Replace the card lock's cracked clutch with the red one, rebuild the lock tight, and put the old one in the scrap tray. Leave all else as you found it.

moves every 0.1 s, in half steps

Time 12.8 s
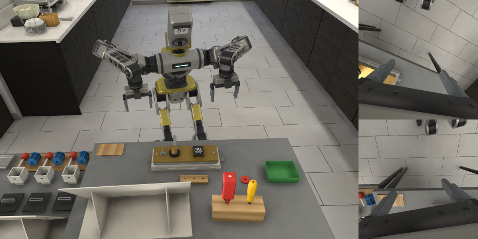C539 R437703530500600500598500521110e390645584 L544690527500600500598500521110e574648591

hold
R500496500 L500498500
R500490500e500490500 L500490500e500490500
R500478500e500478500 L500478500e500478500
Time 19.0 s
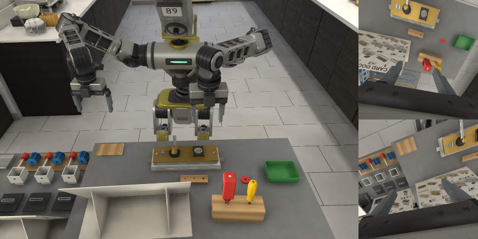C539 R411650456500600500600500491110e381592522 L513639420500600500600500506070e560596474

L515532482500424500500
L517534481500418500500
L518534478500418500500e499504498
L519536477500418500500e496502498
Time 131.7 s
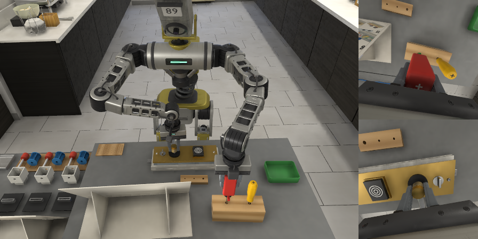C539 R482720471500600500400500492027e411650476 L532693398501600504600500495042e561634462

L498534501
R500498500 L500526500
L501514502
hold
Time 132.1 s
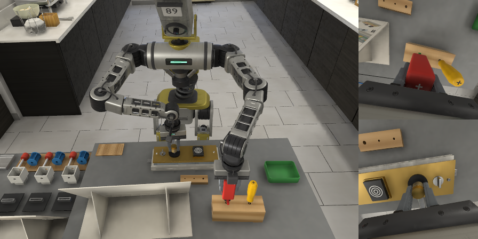C539 R482720471500600500400500492027e411650476 L531698398501600504600499495042e560637462

L500500500
L500500500
R500500500 L500502500500500500524
R500510500
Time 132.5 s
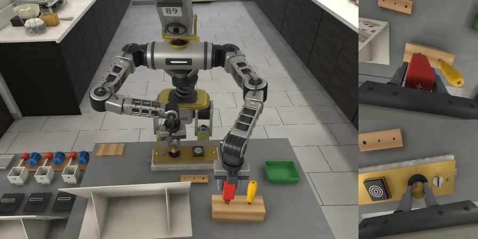C539 R482720471500600499400500492027e411650476 L531698398501600504600500495064e560637462

R500518500e506502499
R500514500
L500496500
L500474500
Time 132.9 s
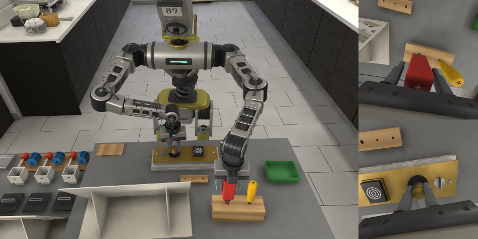C539 R482722471500600499400500492027e412650476 L532697398501600504600500495066e560637462

L500444500
L500416500
L498406505
L497446531500494500500
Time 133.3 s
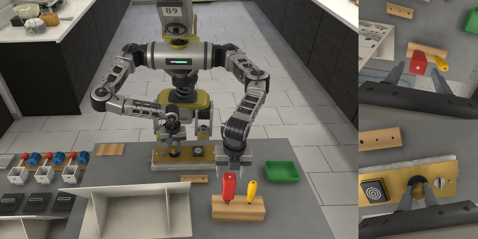C539 R482722471500600500400500492027e412650476 L531680400500600504600500496066e561629462

L500498560500486500488
L504532576500482500500e587504531
L505552587500480500500e585510537
L509564594500480500500e580516540
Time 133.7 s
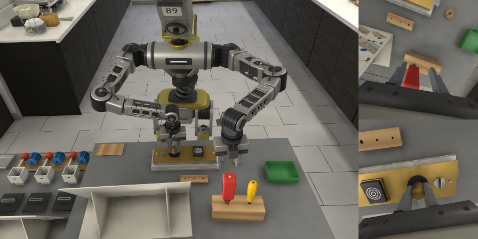C539 R482722471500600500400500492027e412650476 L533687417501600503600499509054e578629468

L514568593500478500500
L519566590499478503500
L524566590501478502500
L530566589500478500500
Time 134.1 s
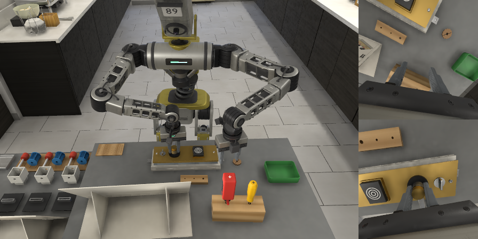C539 R482723471500600500400500492027e412650476 L538702436500600502597500526054e593634477

L533566587500480500500
L538564584500480500500
L542562582499480498500
L547562579499480498500
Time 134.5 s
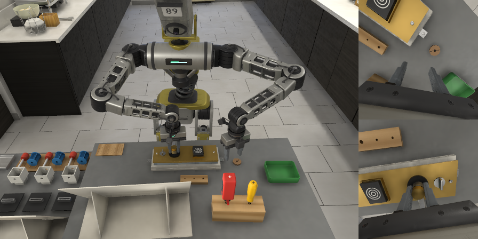C539 R482723471500600500400500492027e412650476 L547716454500600500592500540054e605639488

L551562577500480500500
L542562561500484500500
L525560536500490500500e512508521
L512542514e502504503
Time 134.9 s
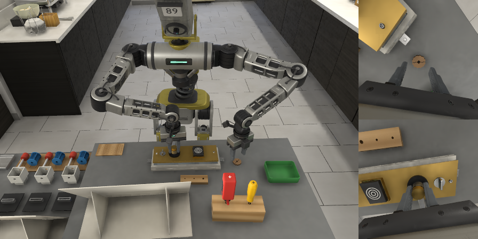C539 R482723471500600500400500492027e412650476 L555729465500600500587500549054e611643498

L504516502500498500500
hold
L500500500
hold
L499512498
